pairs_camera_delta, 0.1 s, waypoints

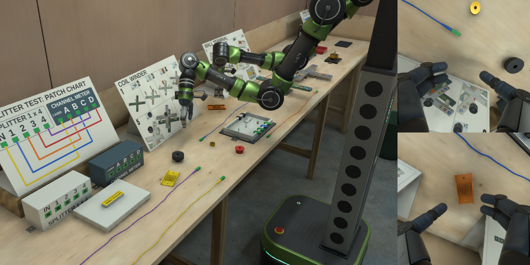R 89 -192 1849, -1 86 51, 7 51 -86, 58, tips 0 -38 136, 12 37 137, -12 37 138. L -52 -40 1540, -1 88 47, -13 47 -88, 54, tips 0 36 134, 12 -35 135, -12 -35 136. Base. Camera 785, 2 -88 -47

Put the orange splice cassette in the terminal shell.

R: position x=+0 y=+9 z=+5 rotation rx=+1.0 ry=-0.1 rz=+0.2 grip=-2 thumb thumb_x=+0 thumb_y=+2 thumb_z=+1 index index_x=+0 index_y=+0 index_z=+1 middle middle_x=+0 middle_y=+0 middle_z=+0 | L: position x=+0 y=+0 z=+0
